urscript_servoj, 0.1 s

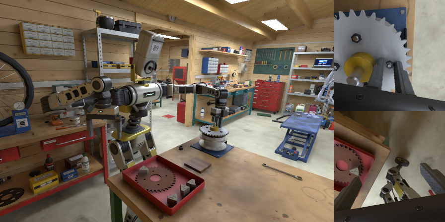R joints 97 107 -72 125 -77 111 80, 239 -437 212, 0 0 -100, -86 -51 0, 110. L joints 94 39 -91 84 -87 92 18, 510 203 131, 0 0 -100, 45 89 0, 19. Torso joints 420. Base. Camera 826 -851 500, -54 80 -26, 82 57 3
servoj([1.6935, 1.8660, -1.2571, 2.1860, -1.3415, 1.9369, 1.3896]) # right
rq_move(1) # right
servoj([1.6327, 0.6790, -1.5799, 1.4691, -1.5238, 1.6042, 0.3203]) # left
rq_move(210) # left
set_torso([0.420])
set_base([0.000, 0.000, 0.0000])

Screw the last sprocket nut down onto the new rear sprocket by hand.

servoj([1.6309, 0.6799, -1.5767, 1.4710, -1.5263, 1.6053, 0.8273]) # left
set_base([0.000, 0.000, -0.0001])
